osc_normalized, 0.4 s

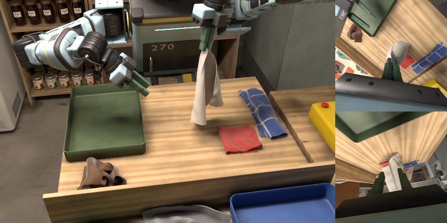R 462 -151 190, 9 70 -71, -99 13 0, 36. L 483 30 335, 6 -19 -98, -43 88 -20, 2. Base. Camera 1396 -199 832, -78 10 -62, 14 99 -1

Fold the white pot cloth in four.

[0.011, 0.000, -0.034, 0.045, -0.008, -0.024, 0.34, 0.008, -0.036, 0.011, -0.022, 0.078, 0.427, 0.98, 0.000, 0.000, 0.000]
